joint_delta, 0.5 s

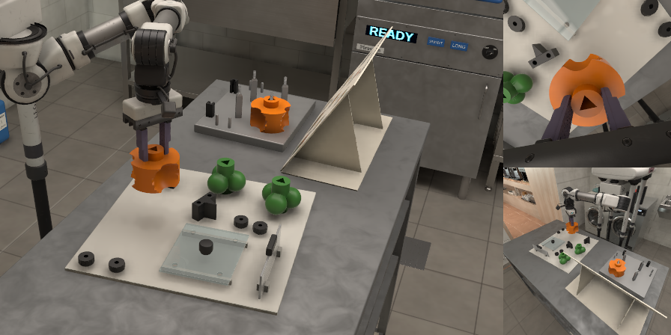R joints -50 110 74 118 65 94 -44, 624 -96 1050, 0 -1 -100, -47 -88 1, 39. Torso joints 620. Base. Camera 1216 -1181 1760, -28 81 -52, 93 36 5

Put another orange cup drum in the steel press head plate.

R340471476476517547620461 B500500500
